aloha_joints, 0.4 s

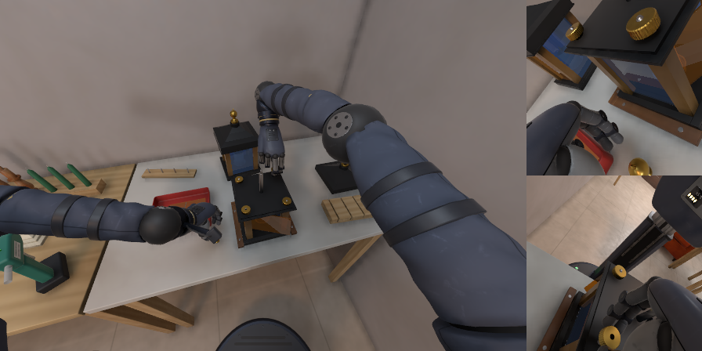R joints 103 -12 -142 28 158 -114 -157, 563 -39 195, 0 0 -100, -99 -12 0, 18, tips 15 30 124, 24 62 125, 6 64 125, -10 42 59, -21 41 53. L joints 96 56 -123 138 31 -62 87, 410 161 78, 0 0 -100, -97 26 0, 40, tips 15 -20 124, 24 -74 126, 6 -74 125, -10 -40 66, -22 -39 59. Torso joints 696. Base. Head 0 45. Camera 132 0 590, 71 0 -70, 0 -100 0
[1.680, 0.970, -2.139, 2.417, 0.545, -1.081, 1.521, 0.41, 0.015, -0.020, 0.124, 0.024, -0.074, 0.126, 0.006, -0.074, 0.125, -0.010, -0.040, 0.066, -0.022, -0.039, 0.059, 1.792, -0.203, -2.473, 0.487, 2.760, -1.987, -2.747, 0.19, 0.015, 0.030, 0.124, 0.024, 0.062, 0.125, 0.006, 0.064, 0.125, -0.010, 0.042, 0.059, -0.021, 0.041, 0.053, 0.696, 0.000, 0.000, 0.000, 0.001, 0.782]

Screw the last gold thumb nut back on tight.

[1.683, 0.970, -2.137, 2.418, 0.550, -1.083, 1.520, 0.41, 0.015, -0.019, 0.124, 0.024, -0.074, 0.126, 0.006, -0.074, 0.125, -0.010, -0.040, 0.066, -0.022, -0.039, 0.059, 1.781, -0.195, -2.443, 0.493, 2.729, -1.979, -2.738, 0.04, 0.015, 0.034, 0.123, 0.024, 0.059, 0.124, 0.006, 0.062, 0.124, -0.010, 0.042, 0.059, -0.021, 0.041, 0.053, 0.695, 0.000, 0.000, 0.000, 0.002, 0.783]
